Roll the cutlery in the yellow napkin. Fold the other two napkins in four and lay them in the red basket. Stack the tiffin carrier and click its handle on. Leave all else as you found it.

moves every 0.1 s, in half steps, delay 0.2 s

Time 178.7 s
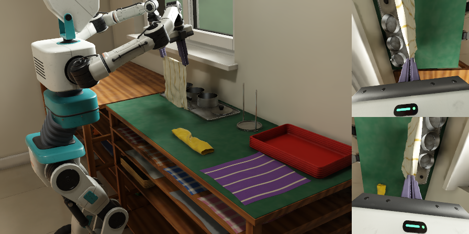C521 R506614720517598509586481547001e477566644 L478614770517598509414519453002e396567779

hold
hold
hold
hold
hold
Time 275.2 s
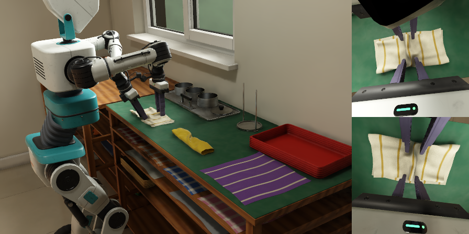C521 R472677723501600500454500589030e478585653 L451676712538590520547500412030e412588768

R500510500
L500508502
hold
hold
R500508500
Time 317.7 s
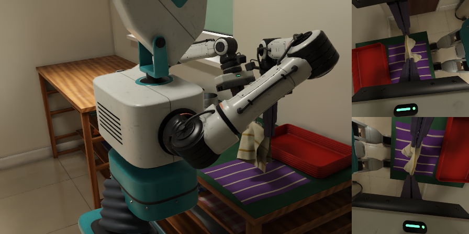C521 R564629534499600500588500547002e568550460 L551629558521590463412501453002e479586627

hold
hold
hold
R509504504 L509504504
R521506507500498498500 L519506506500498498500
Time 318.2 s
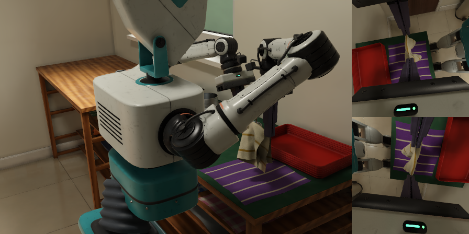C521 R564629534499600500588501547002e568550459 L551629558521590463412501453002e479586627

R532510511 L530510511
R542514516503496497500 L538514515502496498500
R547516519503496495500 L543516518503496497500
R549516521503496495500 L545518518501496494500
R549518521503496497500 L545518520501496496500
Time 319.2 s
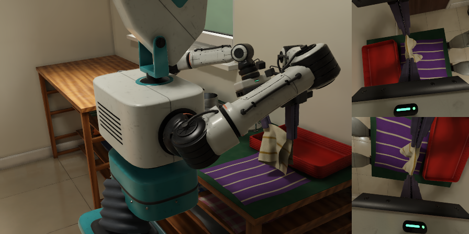C521 R585637543505600504586493551002e572558466 L571636566527590466414507449002e487590623

R548520523504498491500 L548520523506498491500
R548520523506498491500 L546522523504498491500
R546520525507500489500 L546522525505498489500
R543522526507500487500 L545522527507498487500
R543524526507500487500 L543524528507500487500
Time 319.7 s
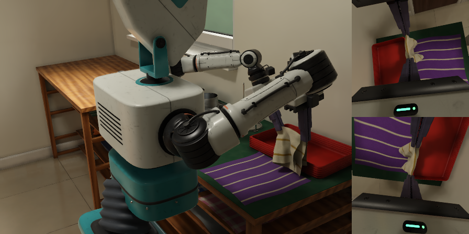C521 R599642549513599508584485552002e572563471 L584642572535589470416516448002e491591621

R543526526507500487500 L541526526507500489500
R541528526507500487500 L542530524507500487500
R542528524507500487500 L541530526507500487500
R540530523507500487500 L537532525507498487500
R537534525507500487500 L537532525507498487500
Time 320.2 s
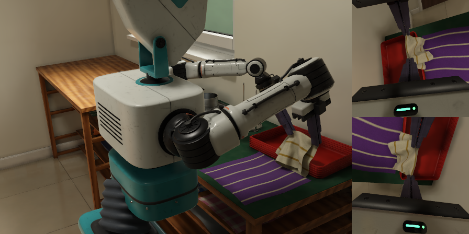C521 R610649556524596514582472551002e573568476 L596649579545586476418528450002e494596619

R536534524507500487500 L537534525507500487500e503516495
R538532523507500487500 L537534525507500487500e506516493
R538534523507500487500 L536534522507500487500e508518492
R538534523507500489500 L536534522507500489500
R537532525507500489500 L537534525507498489500
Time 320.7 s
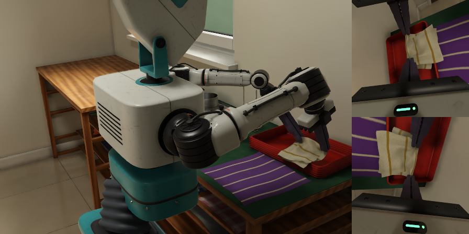C521 R621658563535592520578460549002e573575481 L606659586554582481422540452002e496601616

R537530525507500489500 L537534525505498489500
R537530525507500489500 L537530525505500489500
R538530523504500491500 L537528525506500491500
R534526522504500491500 L534526522506500493500
R529518519504500493500 L531520519504498493500
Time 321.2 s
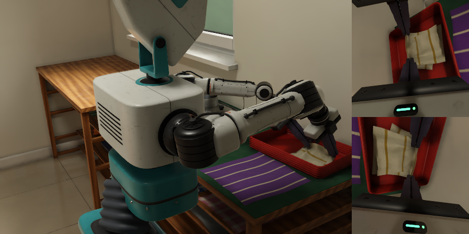C521 R631667569543587524574451546002e572585487 L617668593562577485426550454002e500608612

R522512513503500495500 L521514515
R514508509 L514508511
R507506504 L507504506502500498500
R504502501500500498500
hold
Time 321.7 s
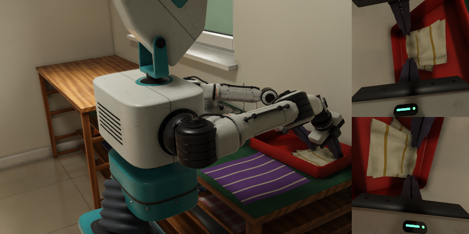C521 R637672573547584526571446545002e570593493 L623672596565575487429554455002e504612606

hold
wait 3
R502496500500500500510 L502498502500500498510
R503494503500500498517 L505496503500500498517
R505492503 L505494503500500498500
R505494503503500497516 L506492501501500496526
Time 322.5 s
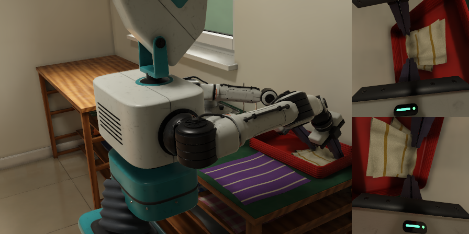C521 R638671573547584527571446545002e570594493 L623672597566574487429555456002e504612606

R505494503 L505494503
R503494503500500498500 L505496503501500496500
R502496502500500498500
L500500500
hold
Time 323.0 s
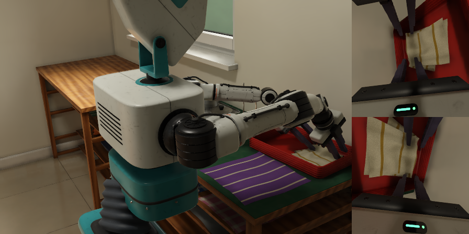C521 R639670574549583528570444544028e570593493 L625670598568573488431557456028e504612606

hold
hold
R502484500501500496500 L502482500502500498500
R503466503503500495503 L504464501503500495503
R500450500 L500448498503500497500
R491444496500500502505 L491442494502500502505e495464515
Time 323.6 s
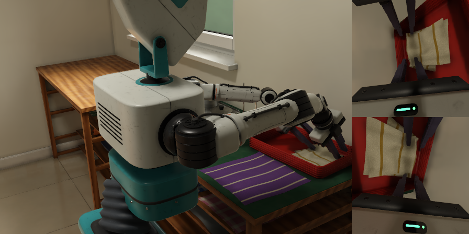C521 R639668574551581528569442544028e570592492 L625669598568572488431558456028e504611607

R469440485496502509500 L471436485496502509500e486454524
R446442474492502517500 L448438476492502517500
R435452469489502520500 L435454471491502521500
R432470464489502520504 L431470468491502523504
R432488464489502520500 L430488474498498526500
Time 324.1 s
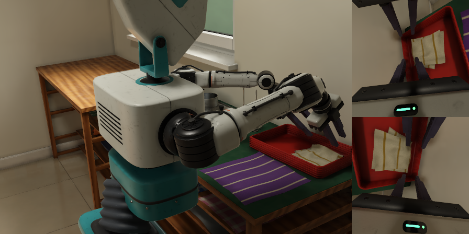C521 R633653571547584526572446544033e572579487 L619653595565575487428554456033e501601613

R437500463489502520500 L428498482506496528500
R439504460492502519500 L424504491510496529500
R438504455492502519504 L421504497510496529504
R439502453490502518500 L416504500510496529500e492466506
R438504455490502518500 L411504503511496531500
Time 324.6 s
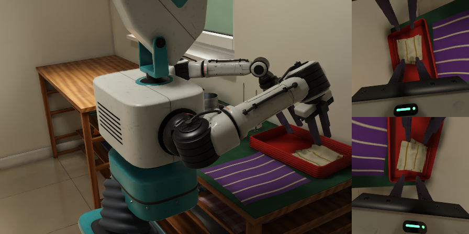C521 R615649561532593518580464547037e573571479 L599649589546588489419537454037e496594617

R438504455490502518500 L413504505511496531500
R439504453490502518504 L415504503510494529504
R440504456490502518500e501488478 L416502500510494529500
R439504460492502517500e500488480 L419504496508496528500
R441512462493502513500e503494478 L426512492503498521500
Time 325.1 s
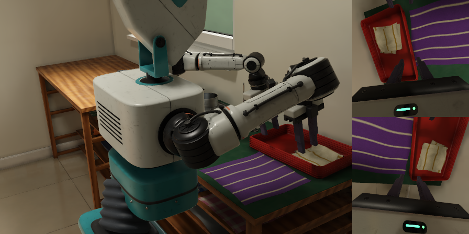C521 R598650549517598509586481548045e575567470 L576650590522598500414519453045e492587619

R442524464493500511500e504500480 L433524487499500514500
R444538465494500509500e505504485 L436540486495500511500
R446548467496500509500e507510487 L438550486494500509500
R453550471496500507500 L446550486496500507500
R460546477496500507500 L456546488496500507500
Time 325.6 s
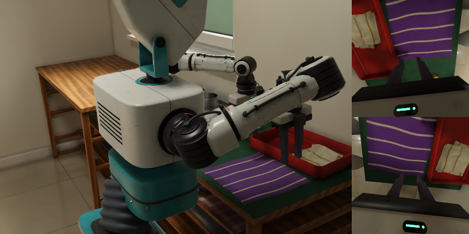C521 R582655538505600503588494548045e575565465 L556655587505600503412506452045e488587623

R471536483 L470536489497500505500
R482524490497500503500 L481524494
R489510493 L489512495500500502500
hold
R500500500
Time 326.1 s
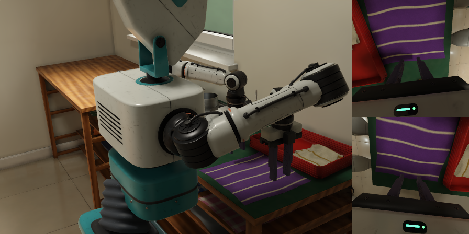C521 R573666532500600500588500548045e577569464 L545666584500600500412501452045e483593626

hold
R500502500
R500506500 L500504500
R500512500 L500512500
R502518498 L500520502e502504498
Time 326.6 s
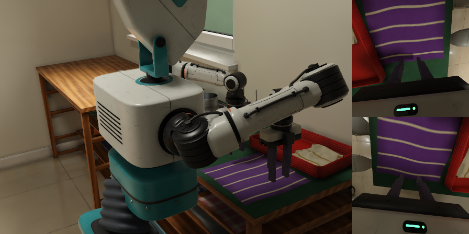C521 R572667532500600499588500548045e577569464 L545666584500600500412500452045e483593626

R502524498 L502524502e502504500
R502526498 L502526500
R500526498502498500500 L498526500
R500524498 L498524500
R502520498 L500520500
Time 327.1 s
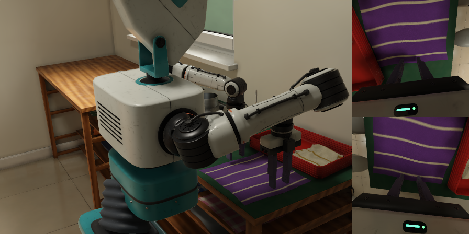C521 R573672532500600499588500548045e578572465 L545672584500600500412500452045e483595625

R502516498 L502516500
R500510498 L500510500
R500504500
L500500500
hold
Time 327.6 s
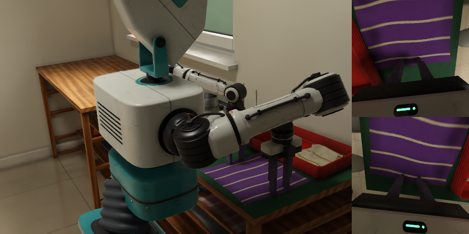C521 R573677531500600500588500548045e578575465 L545677584500600500412500452045e484597625

R500500500
hold
R500502500 L500504500
R500506500 L500508500
R500508500 L500510500
R500508500 L500510500
hold
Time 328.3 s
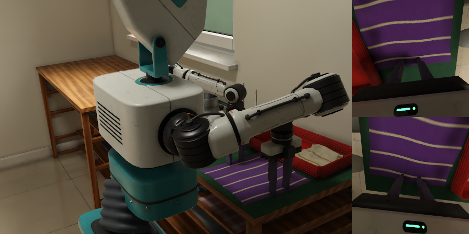C521 R573677531500600500588500548046e578575465 L545677584500600500412500452045e484597625

hold
R500508500500500500500
R500506500500500500492 L500508500498502500493
hold
L500508500500500500493
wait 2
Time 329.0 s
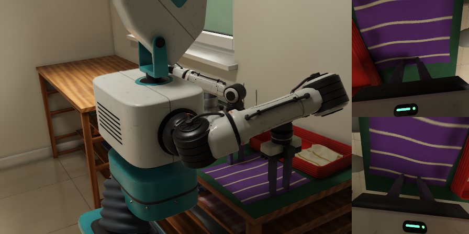C521 R573677531500600500588500548045e578575465 L545677584500600500412500452039e483598625

hold
R500506500500500500493 L500508500500500502492
hold
hold
hold
R500506500500500500493 L498508500498500500493
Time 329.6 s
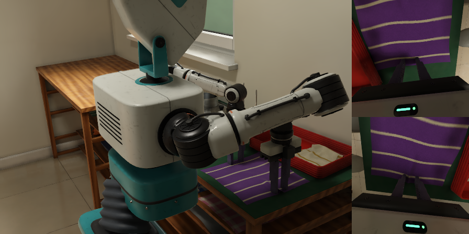C521 R573677531500600500588500548032e578575465 L545677584500600500412500452031e484598625

L498510500
R502506500500500500493 L498510500500500502493
hold
R502506498500500500492 L498510500500500500492
L498508500
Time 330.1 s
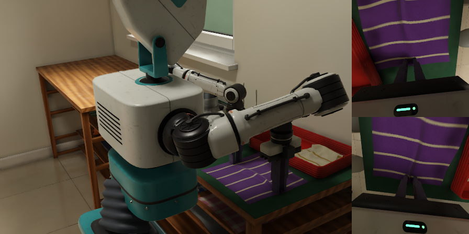C521 R573677531500600500588500548019e578575465 L545677584500600500412500452019e484598625

R500506498500500500496 L498508500500500502495
L498510502
hold
hold
R502502500 L502502500500500500500
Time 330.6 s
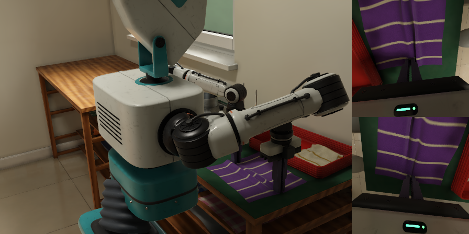C521 R572677531500600501588500548006e578575465 L545677584500600500412500452008e484598625

L502502500500500500496
L500502502500500500505
L498502502500500500507
R500502500
R500500500500500500495
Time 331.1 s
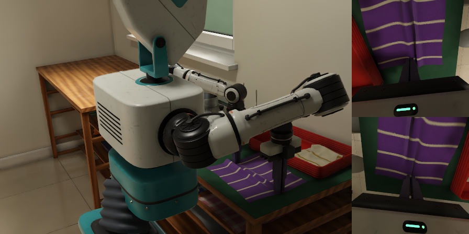C521 R572677532500600501588500548006e578575465 L546677584500600500412500452001e484598625

R500496500 L500498502500500502495
R502494500 L500494500
R500496500
L500498500
R500500500
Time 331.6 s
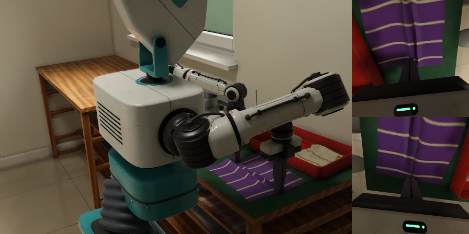C521 R573676532500600501588500548002e578575465 L545676584500600500412499452001e484597625

hold
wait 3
R503494503 L502494500
R507484504 L503484503
R513474507 L509474506502500498500
R517470508 L510468508
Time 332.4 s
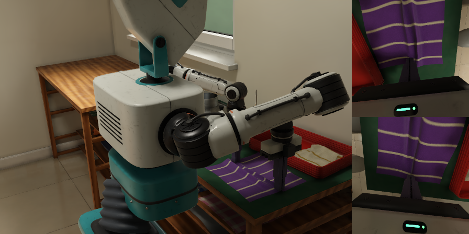C521 R573675532500600501588500548002e578574464 L546675584500600500412499452001e484597625

R519466508 L515466507
R520464511 L519464508
R522464511 L520466511
R522466513498500500500 L522466513
R524468514 L524466514
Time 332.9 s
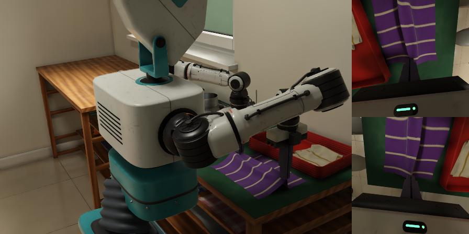C521 R578666534500600501588500548002e578572464 L550666586500600500412500452001e485593625

R524468514 L524466514
R526466514 L526468514
R526468514 L528468514
R528468514 L528468514
R528468514 L528470514e517482487
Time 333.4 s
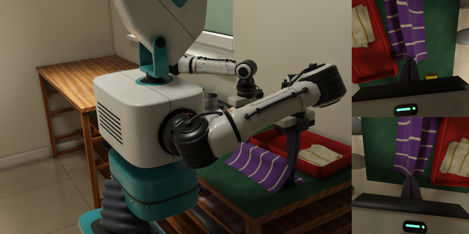C521 R585657538500600500588500548002e577570466 L556657590500600500412500452001e488590623

R526468514 L526468514e515476487
R524468514 L524466514
R519464508 L518464510
R513460507 L513460507
R507458504 L507458504
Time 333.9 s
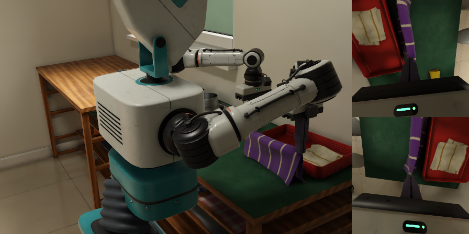C521 R592648542500600500588500548002e575568469 L563648594500600500412500452001e492585619

R504458501 L503456503
R502462500e491480502 L502462500
R500470500e491482502 L500468500
R500478500 L500476500
R500486500 L500484500
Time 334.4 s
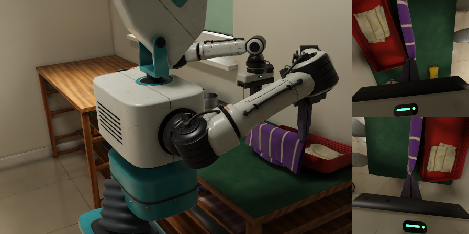C521 R593637543500600500588500548002e573564470 L565637595500600500412500452001e494580617

R500492500 L500492500
hold
hold
hold
hold
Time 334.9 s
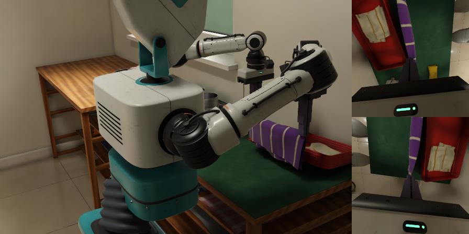C521 R593634543500600500588500548002e573562470 L565634595500600501412500452001e494579617

hold
hold
hold
hold
hold
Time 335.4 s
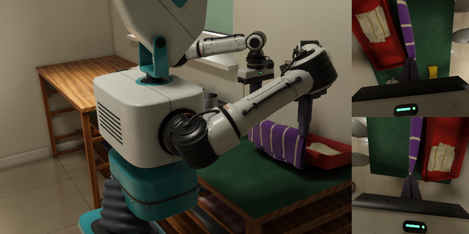C521 R593634543500600500588500548002e573562470 L565634595500600501412500452001e494579617

hold
hold
hold
hold
hold
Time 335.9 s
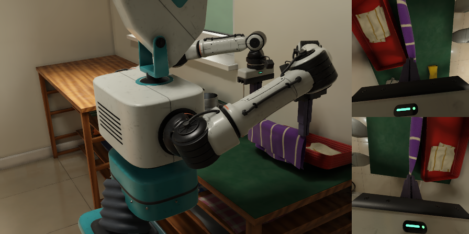C521 R593634543500600500588500548002e573563470 L565634595500600501412500452001e494579617

hold
hold
hold
R500502500 L500502500
R502506502 L502504502500498500500
R503510503 L503508503
